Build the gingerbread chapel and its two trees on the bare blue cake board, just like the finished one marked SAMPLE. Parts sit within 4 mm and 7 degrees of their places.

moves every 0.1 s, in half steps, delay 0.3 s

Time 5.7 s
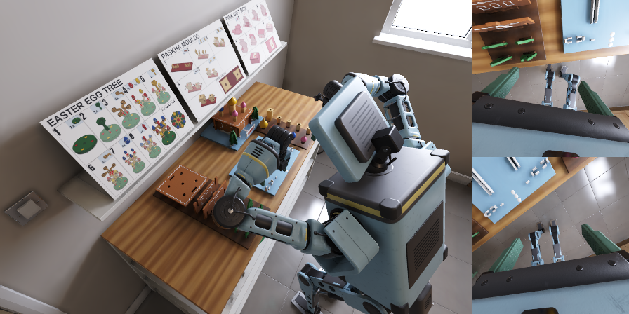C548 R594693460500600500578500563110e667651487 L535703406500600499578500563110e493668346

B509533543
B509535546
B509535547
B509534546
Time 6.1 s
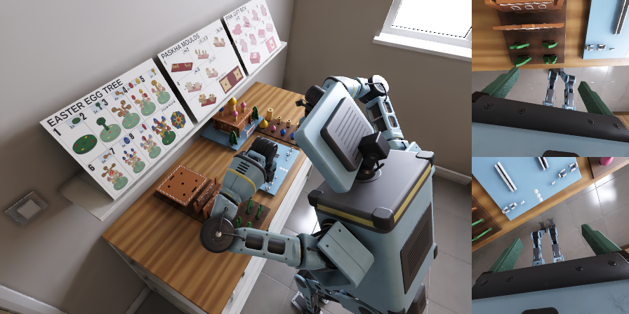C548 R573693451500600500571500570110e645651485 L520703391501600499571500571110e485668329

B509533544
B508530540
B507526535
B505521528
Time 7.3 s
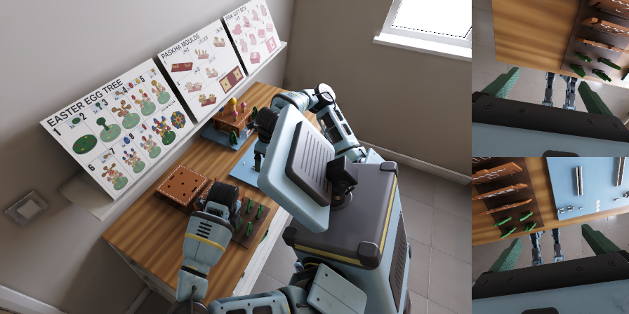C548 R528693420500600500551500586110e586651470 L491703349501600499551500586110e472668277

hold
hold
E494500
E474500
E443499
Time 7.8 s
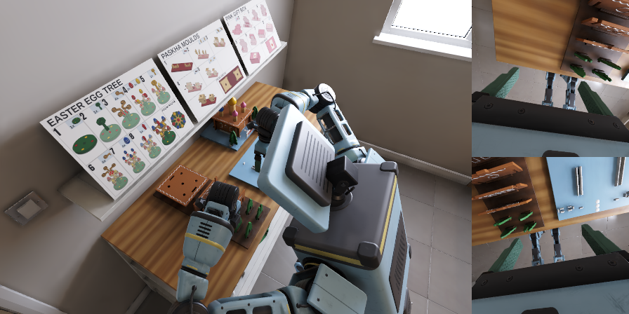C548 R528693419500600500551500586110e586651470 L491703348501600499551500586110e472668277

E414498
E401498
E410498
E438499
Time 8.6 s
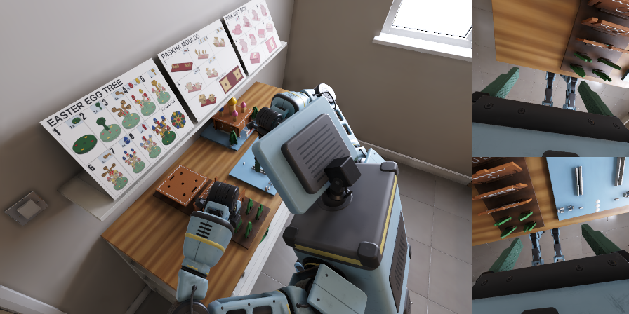C548 R528693419500600500551500586110e586651470 L491703348501600499551500586110e472668277

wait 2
R498508490500514500460 L491500495503500500500
R496516480500532500460 L480502487507498501500
R496522472500544500460 L471504479510498501500
R495526466500554500460 L465504476511498502500
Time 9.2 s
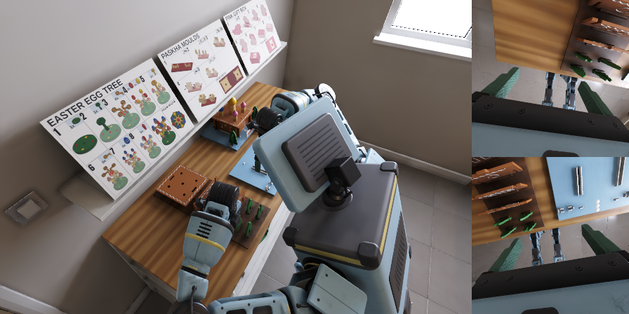C548 R528693419500600500551500586110e586651470 L491703348501600499551500586110e472668277

R494528465500558500460e484484482 L459504474514496502500
R494528465499558499460e483482480 L455504470516496501500
R495528463499558499500e482486481 L452504467516496501500
R495528463500558500500e475500486 L452504467516496503500
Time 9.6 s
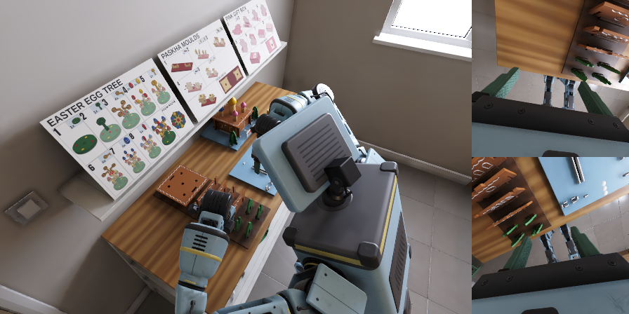C548 R527698414501600500575499566066e583650468 L486704345500600506550495586110e474671269

R495528466500558500500e471508487 L452502470516496503500
R494530465500558500500 L452504470516496501500
R494530465500558500500 L453506468516498501500
R494528465500558500500 L453506468516498503500
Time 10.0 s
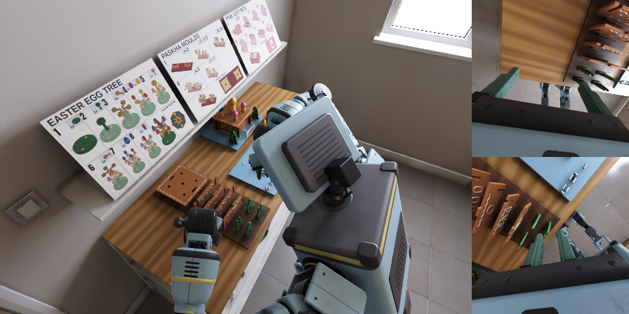C548 R526704406501600500596499528026e578647463 L476705338499598518547485587110e478676255

R494532465499556501500 L455506470516496503500
R495542466499554501500 L456508471514496502500
R496562472499546499500e473502479 L463510475513496501500
R496578480499534499500e469514483 L471510482510498501500
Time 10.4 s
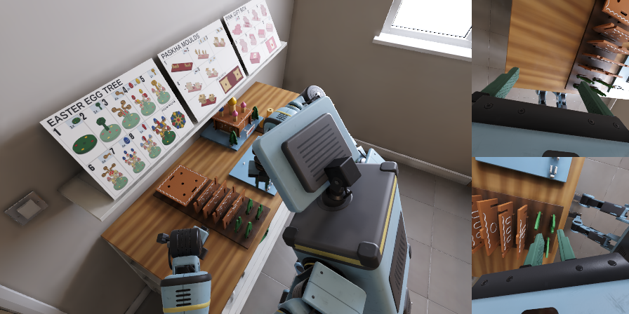C548 R525710398501600500599499484026e572647459 L465706331497595530546475585110e484681245

R498572490500518500500e474520493 L480510487
R500554497 L490510493503498500500
R500528500 L497508497501498501500
R500508500
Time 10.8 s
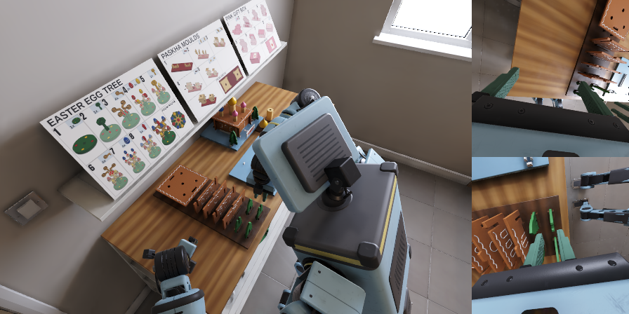C548 R524725392501600499587498451026e565649454 L456708325495592539544467583110e489684238

L500500500
hold
R500504500500502500500
R503522497501502501500
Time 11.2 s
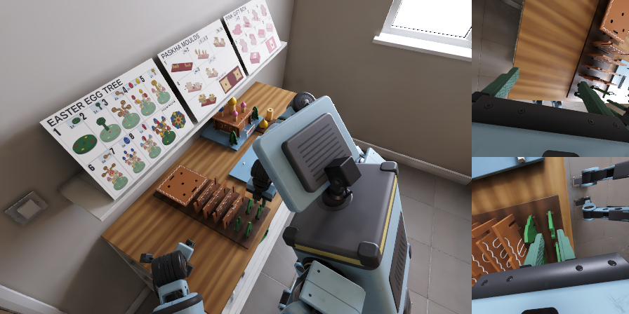C548 R524731392501600499587499450026e564650454 L456710325494592540544467584110e490684237

R505540494
R504546496500500503500
R500540500
R500522500500500500500
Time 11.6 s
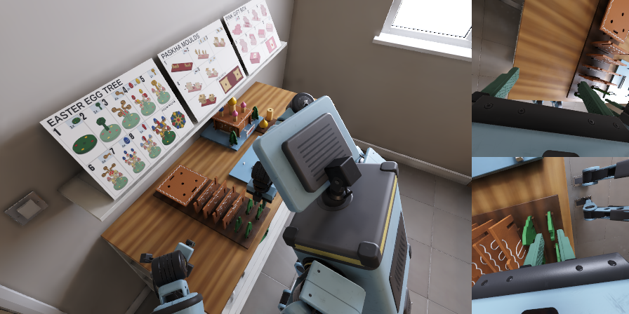C548 R524734391500600500586500450026e563651454 L456710325494592540544467584110e490684237

R500508500
hold
hold
R500500500500500500481
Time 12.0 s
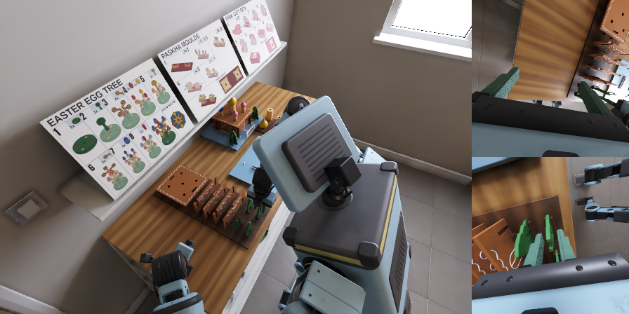C548 R524741391500600499586500450026e560655454 L456710325494592540544467584110e490684237

hold
hold
hold
R500500500500500500497
hold
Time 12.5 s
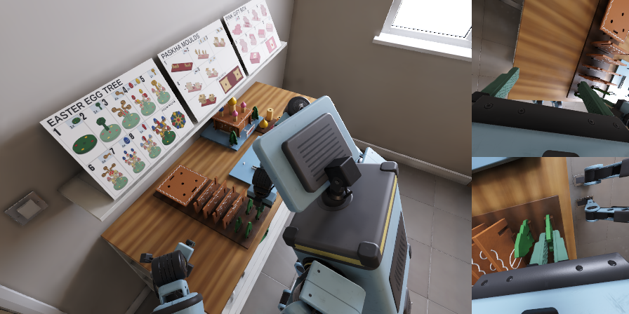C548 R524741391500600500586500449007e560655454 L456710325494592540544467584110e490684237

R500486500
R500460500500500500506e515474498
R505436507
R512420519
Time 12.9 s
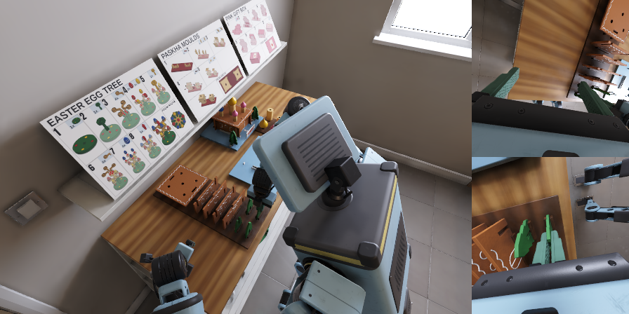C548 R524740391500600500586500449005e560655454 L456710325494592540544467584110e490684237

R522432541
R535462566
R541488583e580506561
R547502591e584528568
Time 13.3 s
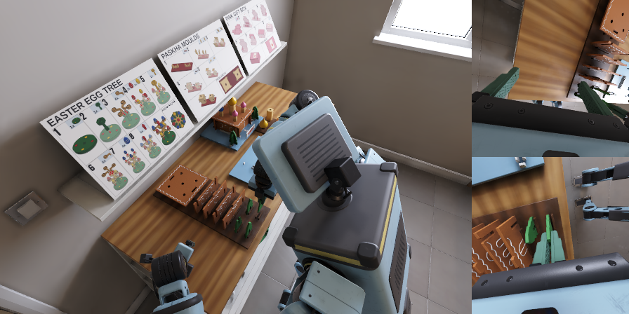C548 R526726394499600500586500449005e566649455 L456710325494592540544466583110e490684237

R549508592e586550569
R549512595e594548560
R547512594e597540547
R547510594500500500500e601540537
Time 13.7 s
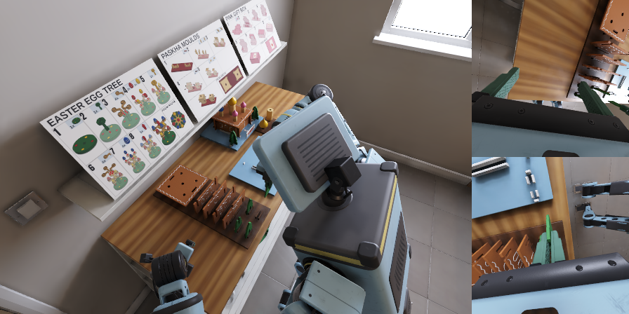C548 R535724412499600499586500449005e583650468 L456710325494592540544466583110e490684237

R546508593e601540529
R546508593e596550522
R547510594e596558516
R549512595
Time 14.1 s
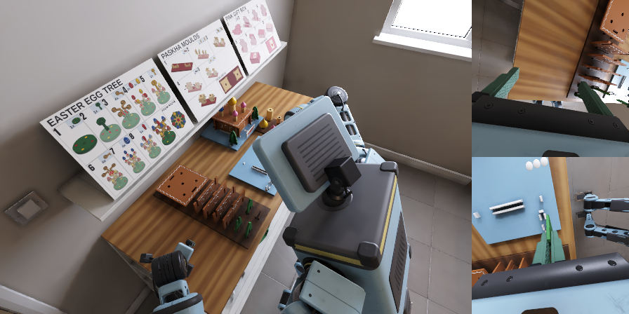C548 R545726433499600499586500449005e604661479 L456710325494592540544466583110e490684237

R546510593
R546508593
R546508595
R546510595
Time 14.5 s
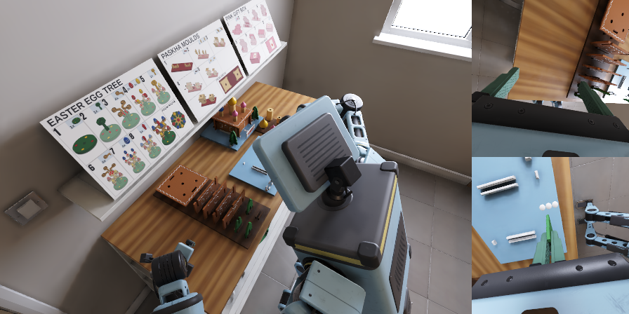C548 R557728456499600499586500449005e630675483 L456710325494592540544466584110e490684237

R546510593
R544512591
R535516575
R524520548
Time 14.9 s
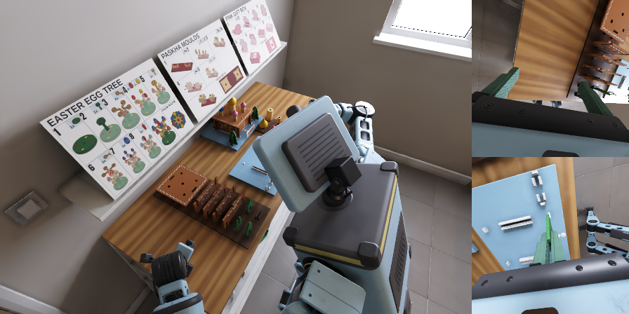C548 R566730474500600499586500449005e642681481 L456710325494592540544466584110e490684237

R511518526
hold
R500502503
hold
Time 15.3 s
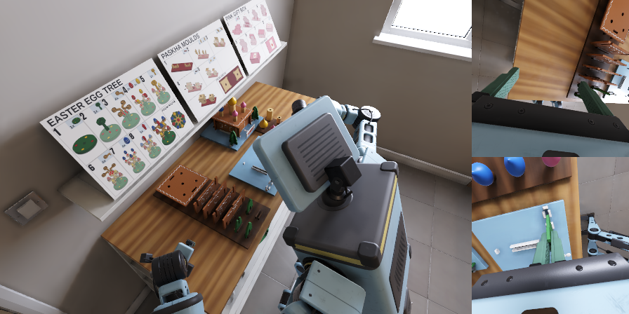C548 R572733488500600499586500449005e649686478 L456710325494592540544467584110e490684237

hold
R499502499
R497506500
R499510501
R499510501
R499510501
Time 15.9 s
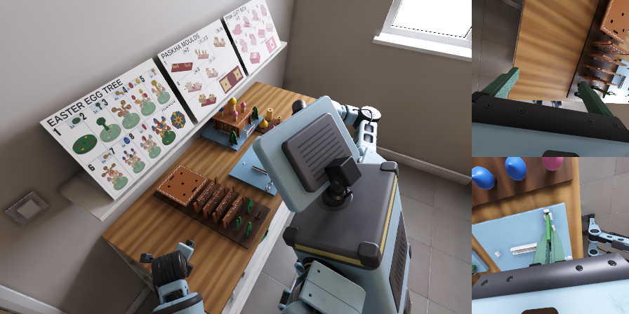C548 R573734488500600500586500449005e650686478 L456710325494592540544467584110e490684237

R499512501
R500512500
R500512500
R500510500
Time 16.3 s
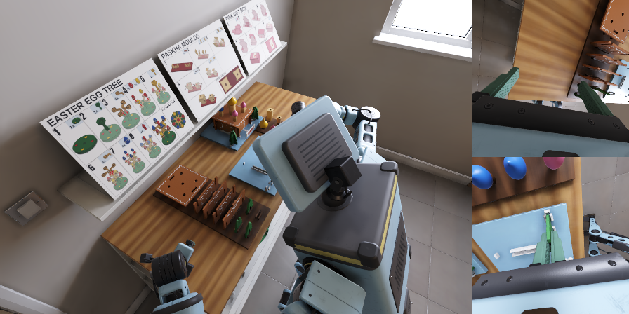C548 R572737489500600500586500449005e649686478 L456710325494592540544467584110e490684237

hold
R500504500
hold
hold
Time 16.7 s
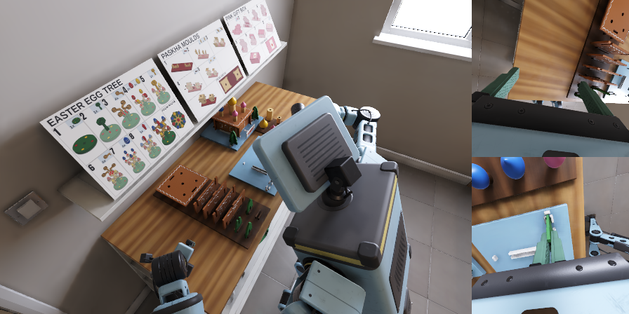C548 R572739489500600500586500449005e649686478 L456710325494592540544467584110e490684237

R500500500
hold
hold
hold
R500500500500500500521
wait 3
R500498500
